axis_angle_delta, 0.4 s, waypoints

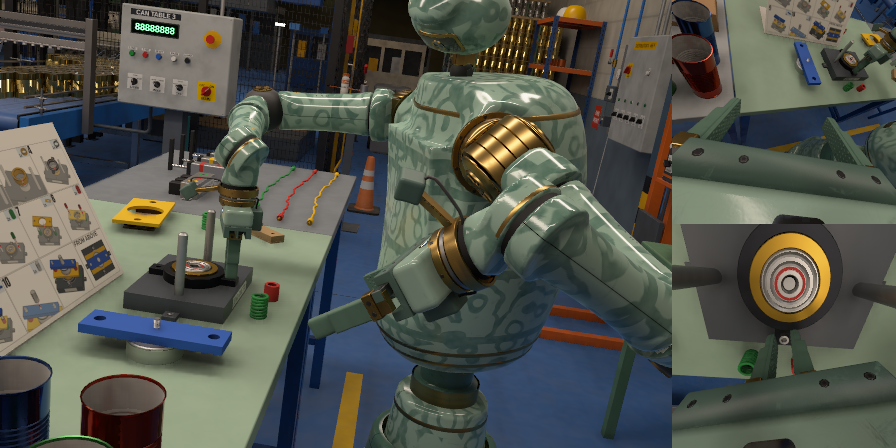R 411 -61 59, 0 0 -100, 5 -100 0, 19. L 309 462 215, 59 -55 -59, -60 -79 14, 110. Base. Camera 466 1118 470, -19 -95 -25, -98 16 13

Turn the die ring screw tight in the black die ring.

right position: 0.1 0.0 0.1; rotation: 0.01 0.00 1.00 48.8
left position: 0.0 -0.1 0.0
base: 0.0 0.1 -0.1
